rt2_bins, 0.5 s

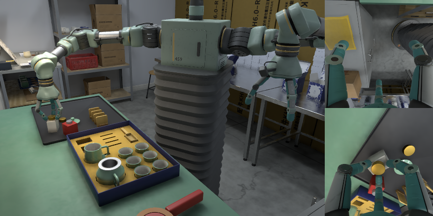R 447 -525 977, 0 0 -100, -93 36 0, 41, tips 0 -28 147, 24 14 147, -24 14 147. L 376 403 1181, 0 0 -100, 0 -100 0, 142, tips 0 82 147, 71 -41 147, -71 -41 147. Base. Camera 1157 428 1456, -82 -43 -38, -47 88 0

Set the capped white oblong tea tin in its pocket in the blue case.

0 128 128 128 128 128 128 226 128 129 128 125 126 128 129 128 128 128 128 128 128 128 128 0 128 128 128 128 128 128 128 128 128 128 128 128
